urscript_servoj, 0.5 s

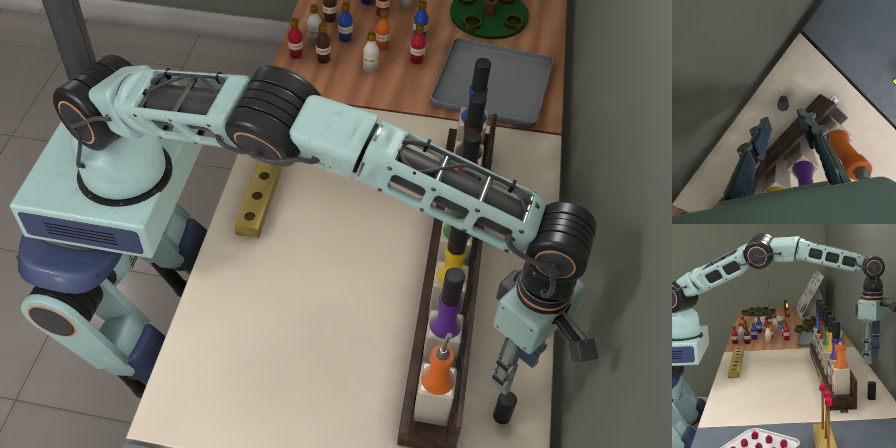R joints 26 60 22 47 -19 76 25, 670 -203 931, 0 1 -100, -57 -82 -1, 48. Torso joints 339. Base. Camera 541 -785 1903, -13 62 -77, 98 21 0
servoj([0.4557, 1.0508, 0.3776, 0.8139, -0.3285, 1.3255, 0.4304])
rq_move(166)
set_torso([0.339])
set_base([0.000, 0.000, 0.0000])

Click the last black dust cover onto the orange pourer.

servoj([0.4497, 1.1180, 0.3527, 0.8311, -0.3269, 1.2381, 0.4640])
